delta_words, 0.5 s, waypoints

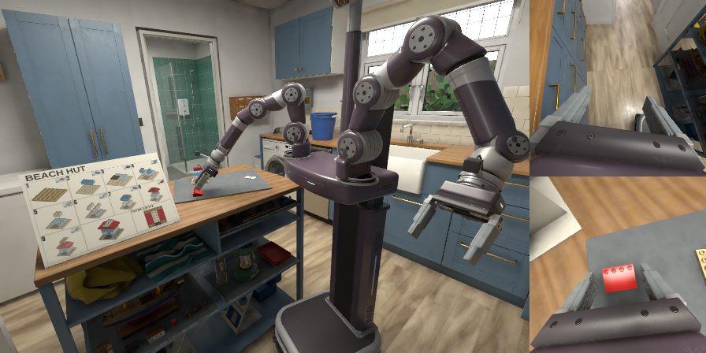R -354 404 1162, -62 76 -18, -27 1 96, 78. L 329 282 412, -60 74 -30, -41 3 91, 94. Base. Camera 464, -1 31 95, 100 4 0

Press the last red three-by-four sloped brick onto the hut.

R left 14 down 27 near 4 tipaway 0 L left 1 B500500500
